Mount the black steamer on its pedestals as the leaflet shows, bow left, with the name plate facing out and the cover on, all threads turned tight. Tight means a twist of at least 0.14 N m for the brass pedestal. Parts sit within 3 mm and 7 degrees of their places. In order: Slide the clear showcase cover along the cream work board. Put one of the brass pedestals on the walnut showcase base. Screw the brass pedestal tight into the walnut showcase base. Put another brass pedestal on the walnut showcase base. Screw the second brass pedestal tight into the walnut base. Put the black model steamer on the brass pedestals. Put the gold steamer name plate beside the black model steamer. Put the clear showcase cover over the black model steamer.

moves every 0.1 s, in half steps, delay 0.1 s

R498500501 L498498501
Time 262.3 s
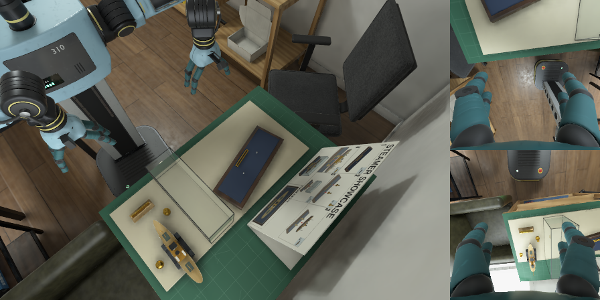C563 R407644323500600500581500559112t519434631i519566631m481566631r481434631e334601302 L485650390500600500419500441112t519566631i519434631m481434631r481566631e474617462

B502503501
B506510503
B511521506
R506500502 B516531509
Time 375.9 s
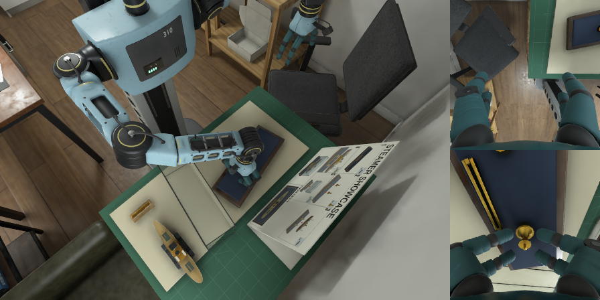C563 R511707328492599493570500428028t519478609i519522609m481522609r481478609e442633321 L559650421500600500428500431112t519566631i519434631m481434631r481566631e540617491

hold
Rt500505500i500495500m500495500r500505500
hold
Rt500505500m500495500
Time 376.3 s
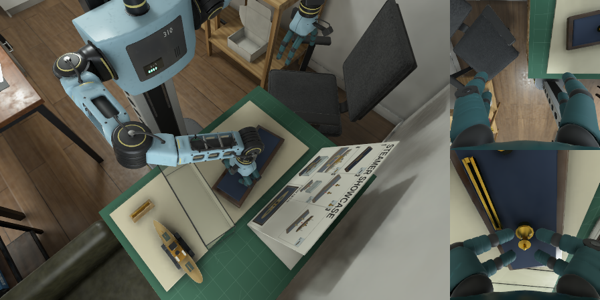C563 R511707328492599493570500429024t519480609i519520609m481520609r481480609e442633321 L559650421500600500428500431112t519566631i519434631m481434631r481566631e540617491

Rt500505500i500495500m500495500r500505500
Rt500505500i500495500m500495500r500505500
Rt500499500m500495500
Ri500501500m500495500r500505500
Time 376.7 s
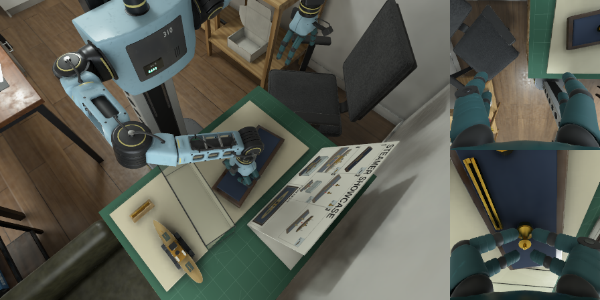C563 R511707328492599493570500428015t519485610i519516609m481514609r481486609e442633321 L559650421500600500428500431112t519566631i519434631m481434631r481566631e540617491

Rm500495500r500505500
Rm500495500
Rm500495500r500505500
Rm500495500r500505501
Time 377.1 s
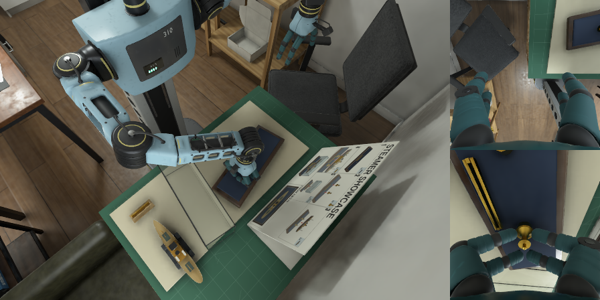C563 R511707328492599493570500428018t519482609i519516608m481509609r481491609e442633321 L559650421500600500428500431112t519566631i519434631m481434631r481566631e540617491

hold
Rt500503499i500497499m500497498r500502498
Rt500503498i500496498r500502496
R498500501500506500500t500504498i500495498m500496496r500503496
R495500503500518500500
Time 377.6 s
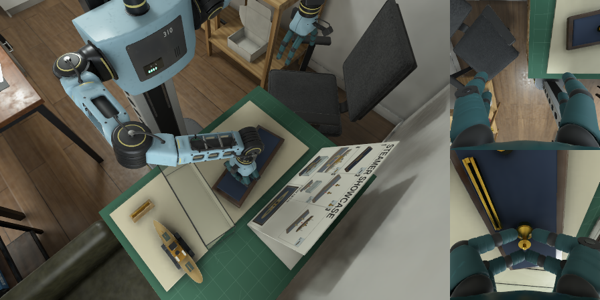C563 R511707328492599493570500428015t519484609i519516608m481506609r481493609e442633321 L559650421500600500428500431112t519566631i519434631m481434631r481566631e540617491

R494500505500532500500r500504498
R492502506500548500500t500503499i500495498m500496497
R491502508500560500500m500495497r500505497
R491504508500566500500t500504498i500494497m500494496
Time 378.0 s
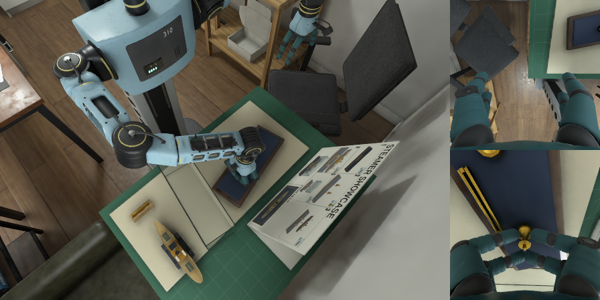C563 R511707329491599494558500419013t519485608i519515608m481506608r481493608e442634321 L559650421500600500428500431112t519566631i519434631m481434631r481566631e540617491

R491504508500568500500i500494497r500506496
R493504510500568500500t500504498i500493496m500493495r500507495
R495506509500564500500i500492496
R494506507500554500500t500505497i500491494m500492494r500508494
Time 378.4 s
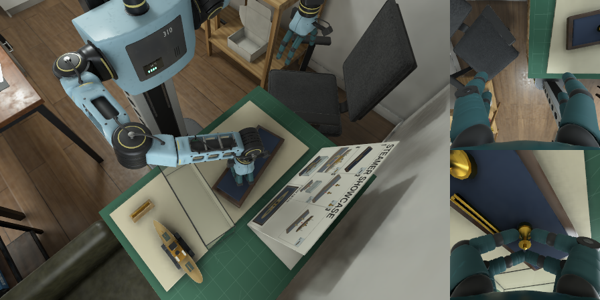C563 R510707330490599498525500403014t519485608i519515608m481505608r481494608e442635321 L559650421500600500428500431112t519566631i519434631m481434631r481566631e540617491

R492506506500540500500e504500501
Rt500507496i500490494m500491493
R493504502r500509493
hold
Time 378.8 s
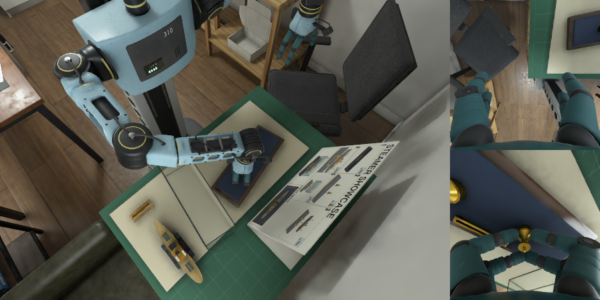C563 R510707331490599500500500400014t519485608i519515607m481505608r481494608e442635321 L559650421500600500428500431112t519566631i519434631m481434631r481566631e540617491

Rt500508495i500489494m500490492r500510492
hold
R494504500499502502500t500509494i500488493m500489491r500511491
R495504503499514502500
R494504505499528502500i500487492m500488490r500512490
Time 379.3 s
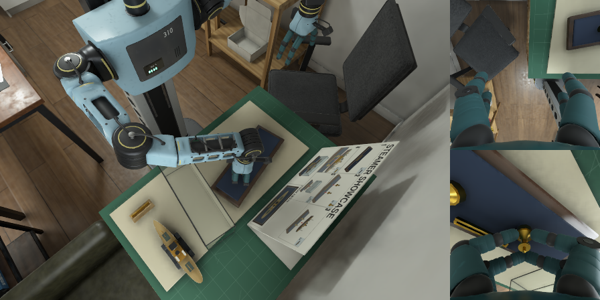C563 R510707331490599500499500400013t519485608i519515607m481505608r481494608e442635321 L559650421500600500428500431112t519566631i519434631m481434631r481566631e540617491

R496504507500540500500
R496504507500542500500t500510494i500486491m500487489r500513489
R494504505500532500500t500510493i500485490m500487488
Rm500486488r500514488
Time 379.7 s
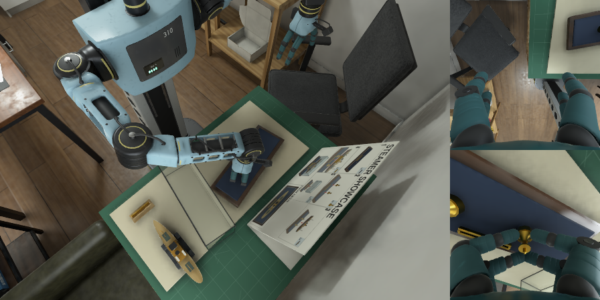C563 R511707332490599502481500402013t518486607i519515607m481504608r481494608e442635321 L559650421500600500428500431112t519566631i519434631m481434631r481566631e540617491

Ri500484489m500486487r500514487
hold
Rt500511492i500483488m500485486r500515486
hold
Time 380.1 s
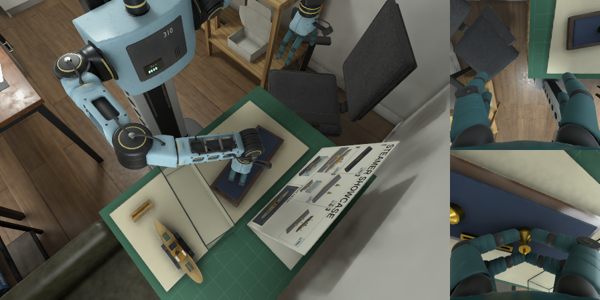C563 R510707332490599502474500404012t518486608i519514607m481505608r481494608e442635321 L559650421500600500428500431112t519566631i519434631m481434631r481566631e540617491

Rt500506497i500491495m500492494r500508494
R496502501t500499500i500500499m500501500r500499500
Rt500498500i500502500m500502500r500498500
R496500501t500495500i500505500m500504500r500496500
R496498501t500489502i500510502m500515500r500485500
R496496501t500487504m500517501r500483501
R498492501t500493502m500516501
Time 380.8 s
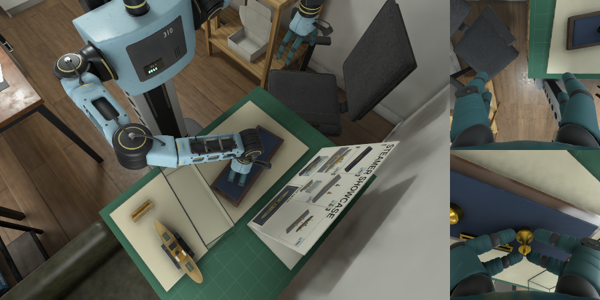C563 R510707333490599503473500404025t518479608i519520608m481513609r481486609e442635321 L559650421500600500428500431112t519566631i519434631m481434631r481566631e540617491

R498488501r500492501
R498476499t500501499i500502501
R496456499
R496436499
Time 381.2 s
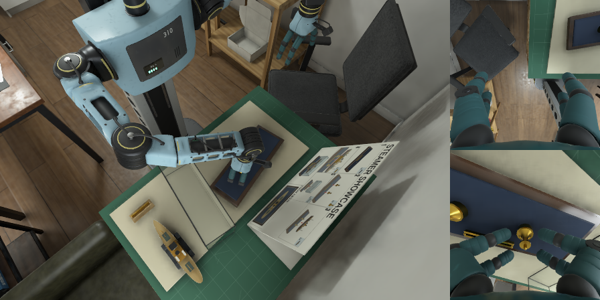C563 R510705333490599502473500404034t518475610i519525609m481525610r481475610e441635321 L559650421500600500428500431112t519566631i519434631m481434631r481566631e540617491

R496420501e495462494
R498422501e499460498 Le501498498
R498436501
R498456501
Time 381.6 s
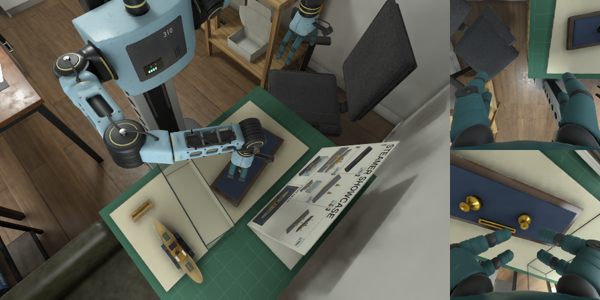C563 R510693333490599502473500404034t518475609i519525610m481525610r481475610e440629319 L559650421500600500428500431112t519566631i519434631m481434631r481566631e540617491

hold
hold
hold
hold
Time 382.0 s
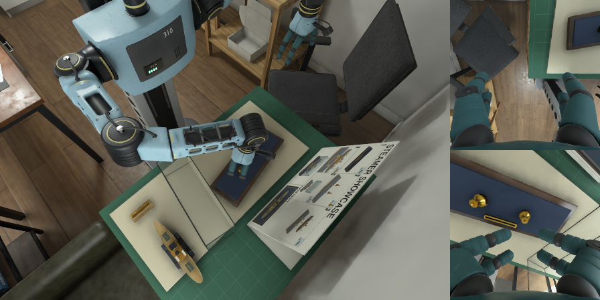C563 R510689333490599503473500404034t518475609i519525610m481525610r481475610e440627319 L559650421500600500428500431112t519566631i519434631m481434631r481566631e540617491

Rt500499501
Rt500495507i500505507m500505507r500495507
Rt500483517i500518517m500518517r500482517
Rt500470520i500532521m500532521r500468521
Rt500467515i500532516m500532516r500468516
Ri500526507m500526507r500473507
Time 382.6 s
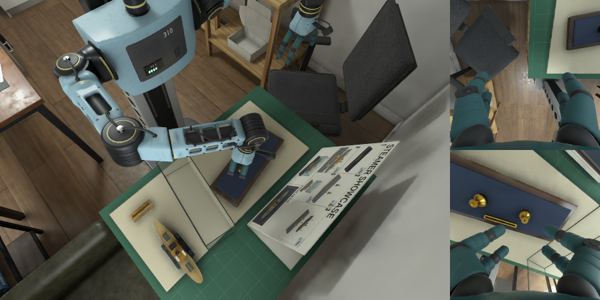C563 R510689333490599503473500404065t518459625i519540624m481540624r481460624e440627319 L559650421500600500428500431112t519566631i519434631m481434631r481566631e540617491

Rt500490501
Rt500496499
hold
R496498499t500504500i500494500m500494500r500506500
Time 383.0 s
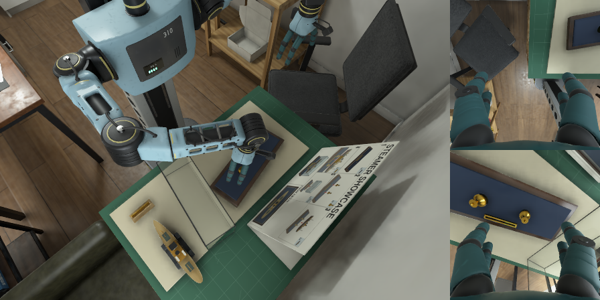C563 R510689333490599503473500404112t518436631i519565631m481566631r481434631e440627319 L559650421500600500428500431112t519566631i519434631m481434631r481566631e540617491

R490488491500490500500t500512500i500488500m500488500r500512500
R481476480501478498500t500512500
R466454459501454498500t500511499i500490499m500490499r500510499
R451434438501432498500t500511499i500490499m500490499r500510499
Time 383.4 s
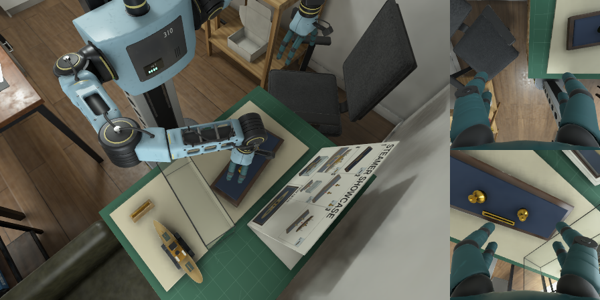C563 R509687331490599502480500402092t518446631i519555632m481555632r481444632e439626319 L559650421500600500428500431112t519566631i519434631m481434631r481566631e540617491

R437420422501412496500t500512500i500489500m500489500r500511500
R428412411501398496500t500513500i500488500m500488500r500511500e419458462
R422414403501390496500t500506500i500488500m500488500r500512500
R419418398501384498500t500505500i500495500m500495500r500510500
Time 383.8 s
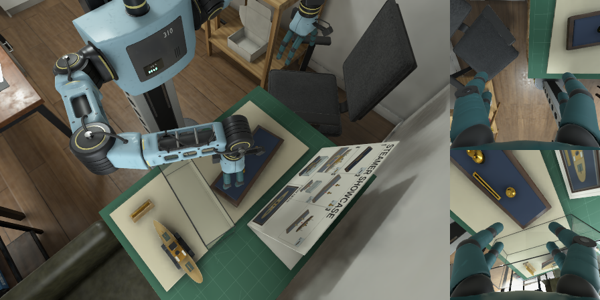C563 R499674318493600498529500404066t518461631i519543631m481543631r481456631e429621312 L559650421500600500428500431112t519566631i519434631m481434631r481566631e540618491

R416428395502380499500i500495500m500495500r500505500
R414438392502378499500
R413450390504378499500t500506499i500490499m500490499r500508499
R411462389504376499500t500502500i500497500m500497500r500504500e425496487
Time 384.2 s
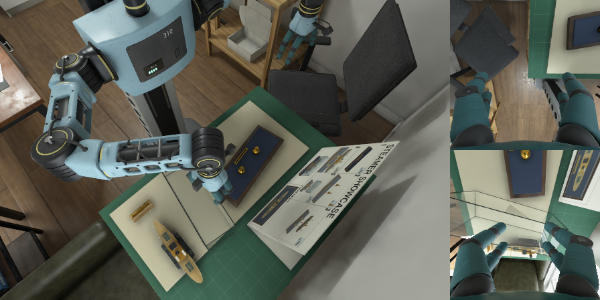C563 R487663301497600496582500443057t518463631i519537631m481537631r481463631e414617307 L559650421500600500428500431112t519566631i519434631m481434631r481566631e540618491

R411480389504376501500t500499500i500501500m500499500r500501500
R413500390504376501500i500503500m500503500
R418526395504382501500t500498500
R424550401504390501500r500498500
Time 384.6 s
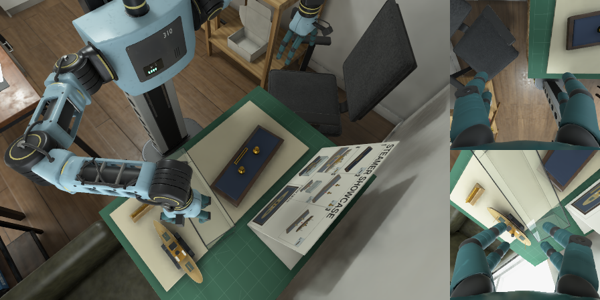C563 R473660283501600498600500509055t518464631i519536631m481535631r481465631e401618305 L559650421500600500428500431112t519566631i519434631m481434631r481566631e540618491

R434574417501406502500
R447592433501424502500r500499500
R459602453499446502500e482532499
R471600469499464502500
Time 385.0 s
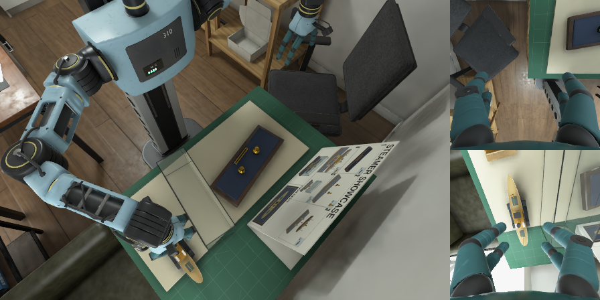C563 R463672270500600500582499557056t518464631i519536631m481536631r481464631e395623305 L559650421500600500428500431112t519566631i519434631m481434631r481566631e540618491

R482584482498480499500
R490562491498490499500
R495536496
R498516499500498500500
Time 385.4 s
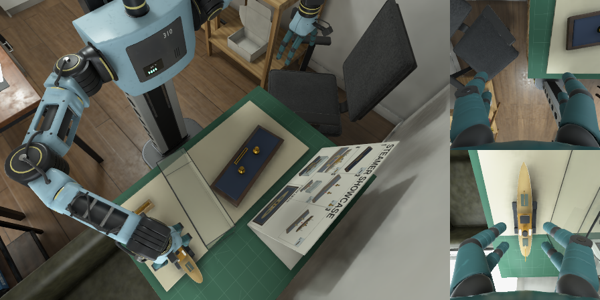C563 R461685266500600500574500567056t518464631i519536631m481536631r481464631e394628304 L559650421500600500428500431112t519566631i519434631m481434631r481566631e540618491

hold
hold
hold
R498506501
R498516501
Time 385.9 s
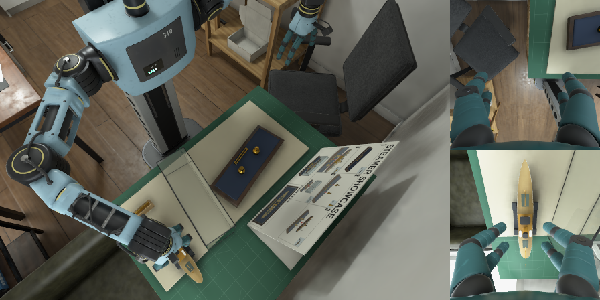C563 R461686266500600500574500567056t518464631i519536631m481536631r481464631e394629304 L559650421500600500428500431112t519566631i519434631m481434631r481566631e540618491

R498532501
R499546502
R499556502
R499562504
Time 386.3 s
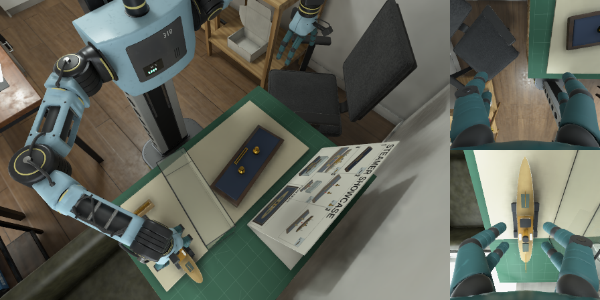C563 R461691266500600500574500567056t518464631i519536631m481536631r481464631e394630304 L559650421500600500428500431112t519566631i519434631m481434631r481566631e540618491

R499558502
R498552501
R498538501
R498526501
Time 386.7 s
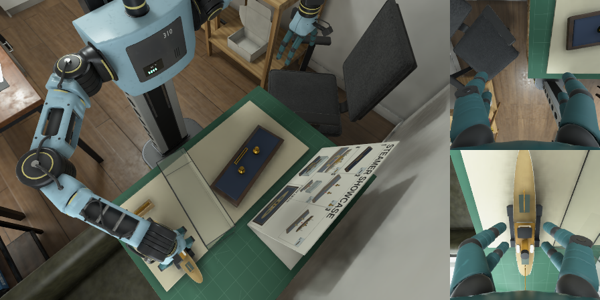C563 R461700266500600500574500567056t518464631i519536631m481536631r481464631e395634304 L559650421500600500428500431112t519566631i519434631m481434631r481566631e540618491

hold
hold
hold
hold
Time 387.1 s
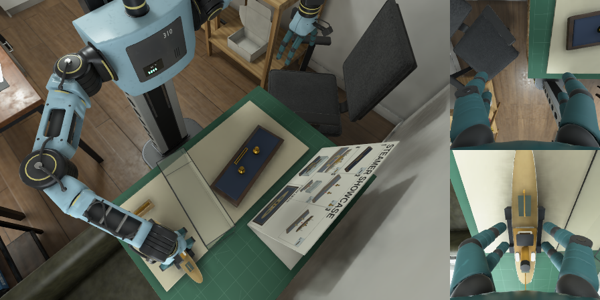C563 R461704266500600500574500567056t518464631i519536631m481536631r481464631e395635305 L559650421500600500428500431112t519566631i519434631m481434631r481566631e540618491

Rt500506500i500494500m500494500r500506500
Rt500512500i500488500m500488500r500512500
Rt500512500i500488500m500488500r500512500
Rt500511500i500489500m500489500r500511500
Rt500506499i500490498m500490498r500510498
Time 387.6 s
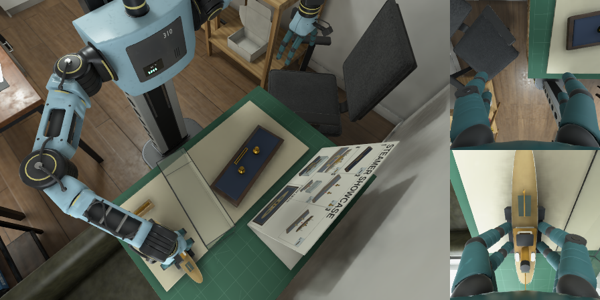C563 R461704266500600500574500567036t518474631i519526631m481526631r481474631e395635305 L559650421500600500428500431112t519566631i519434631m481434631r481566631e540618491

Rt500514495i500477492m500477492r500523492
Rt500523490i500465483m500465483r500535483
Rt500522491i500466484m500466484r500534484
R498494501t500520492m500467485r500532485
R498488501t500520492
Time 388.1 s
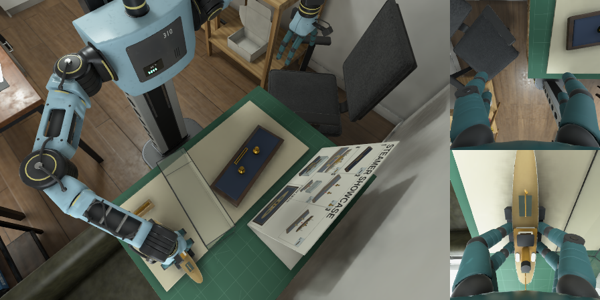C563 R461704266500600500574500567031t518477630i519524631m481524631r481477631e395635305 L559650421500600500428500431112t519566631i519434631m481434631r481566631e540618491

R499478502
R499462502i500466484m500467484r500533484
R499444502e501474498
R499418504500502500500
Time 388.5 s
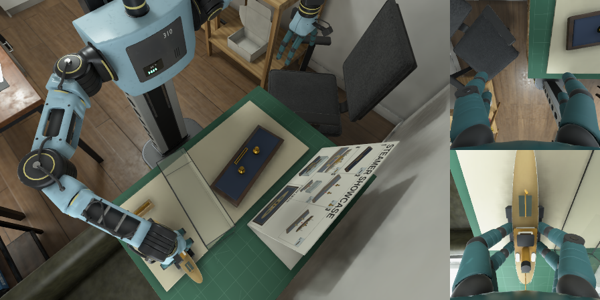C563 R461701266500600500574500567031t518477630i519524631m481524631r481477631e395634304 L559650421500600500428500431112t519566631i519434631m481434631r481566631e540618491

R500394506500504500500
R507378512500506500500
R515372521500510500500
R528378539500518500500
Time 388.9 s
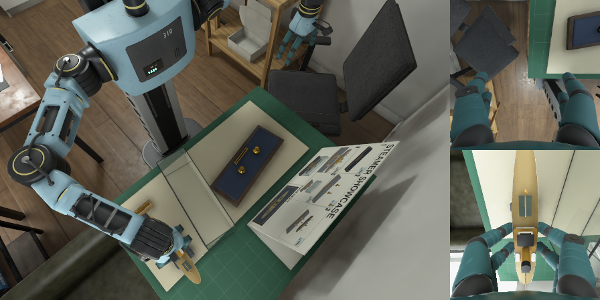C563 R461686267500600500575500566031t518477630i519524631m481524631r481477631e394629304 L559650421500600500428500431112t519566631i519434631m481434631r481566631e540618491

R544390556500528500500
R558410575500538500500e539462503
R568432590502546501500e546464505
R575454601502550501500
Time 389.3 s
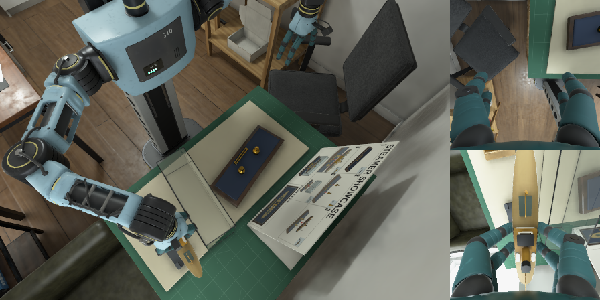C563 R467668274501600499583500555031t518477630i519524631m481524631r481477631e397623305 L559650421500600500428500431112t519566631i519434631m481434631r481566631e540618491

R580472606502554501500t500521492i500465483m500466484
R583484609500556500500
R584496612500556500500
R584504612501556498500
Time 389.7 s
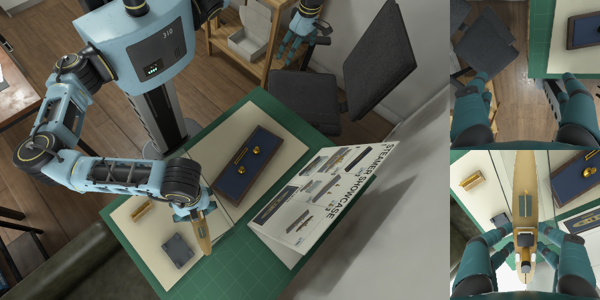C563 R480662291500600499596500528031t518477630i519524631m481524631r481477631e406619306 L559650421500600500428500431112t519566631i519434631m481434631r481566631e540618491

R582510611502556499500e577494520
R581516609502556499500e580494525
R580520606501554498500e581496530
R577526601501552498500e580500533
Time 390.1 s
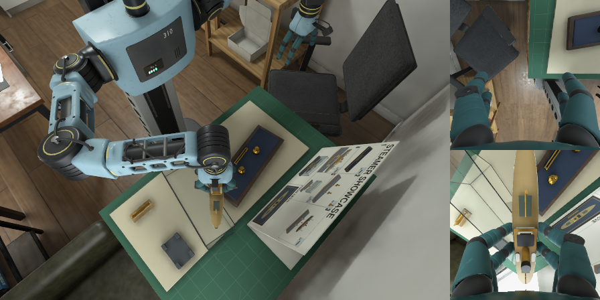C563 R494663309499600500600501497031t518477630i519524631m481524631r481477631e418618309 L559650421500600500428500431112t519566631i519434631m481434631r481566631e540618491

R576532599501550498500
R571538593501548498500
R566544590501546498500
R560552582501542498500
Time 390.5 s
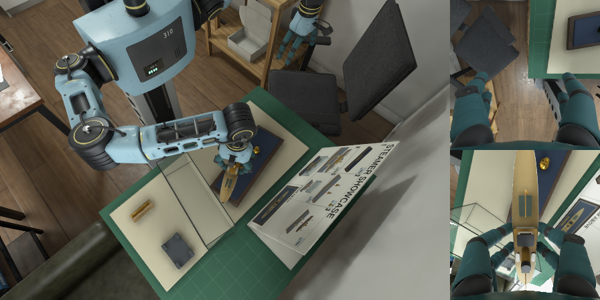C563 R507668325499600500595501468031t518477630i519524631m481524631r481477631e431618315 L559650421500600500428500431112t519566631i519434631m481434631r481566631e540618491

R554560574501538498500
R547568561501532496500
R536570550501524496500
R524562534501516498500
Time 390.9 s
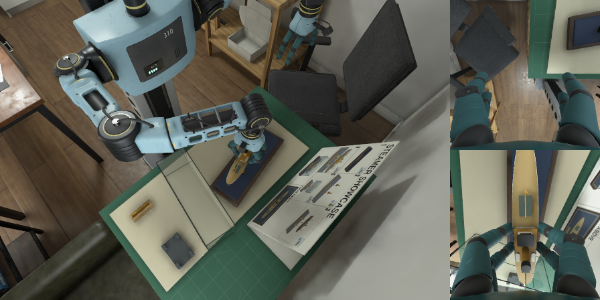C563 R517678337499600500585501448031t518477630i519524631m481524631r481477631e442622321 L559650421500600500428500431112t519566631i519434631m481434631r481566631e540618491

R513548520499510498500e518520516
R504530509e512506510
R501514504e505500506
R498504501e503500503
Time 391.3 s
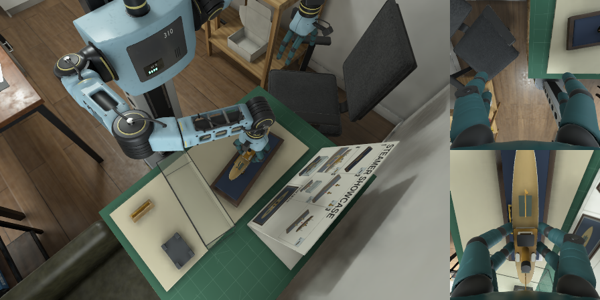C563 R520686342500600500581500441031t518477630i519524631m481524631r481477631e446626324 L559650421500600500428500431112t519566631i519434631m481434631r481566631e540618491

Re500504500
hold
hold
hold
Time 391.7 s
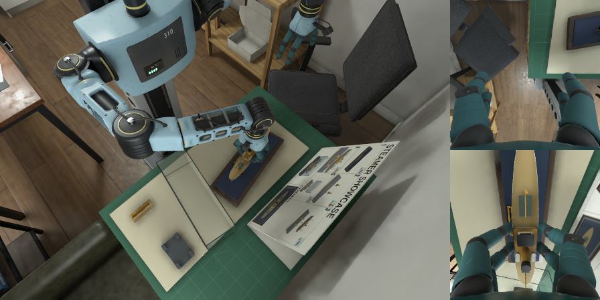C563 R520687342500600500581500441031t518477630i519524631m481524631r481477631e446626324 L559650421500600500428500431112t519566631i519434631m481434631r481566631e540618491

hold
R496502499
R496508499
R496514501498500499500
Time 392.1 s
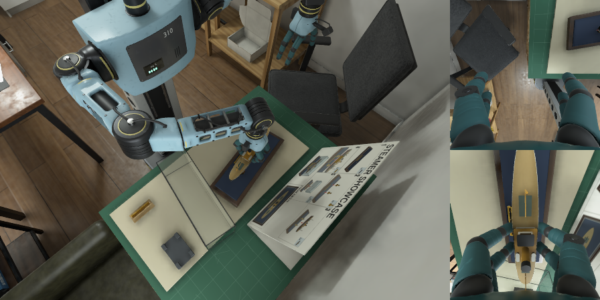C563 R520688342500600500581500441031t518477630i519524631m481524631r481477631e445626324 L559650421500600500428500431112t519566631i519434631m481434631r481566631e540617491

R498518501
R498518501498500499500
R498516501
R496514501
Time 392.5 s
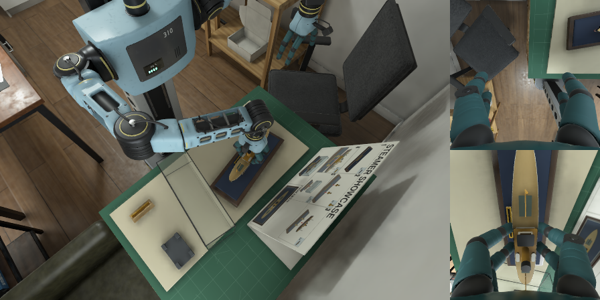C563 R520691342500600499581499441031t518477630i519524631m481524631r481477631e446628324 L559650421500600500428500431112t519566631i519434631m481434631r481566631e540617491

R496512501
R496510499
R496506499
hold
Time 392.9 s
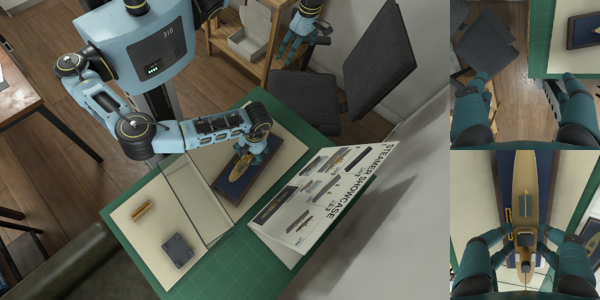C563 R520693342500600499581499441031t518477630i519524631m481524631r481477631e446629324 L559650421500600500428500431112t519566631i519434631m481434631r481566631e540617491

hold
Rt500515495i500473489m500473489r500526490
Rt500505499i500490498m500490498r500509498
R498498501t500499500i500501500m500501500r500499500
Rt500497500i500503500m500503500r500497500
R498496501t500495500i500505500m500505500r500495500
Rt500482501i500517500m500517500r500482500
R498492499t500478501i500522500m500522500r500477500
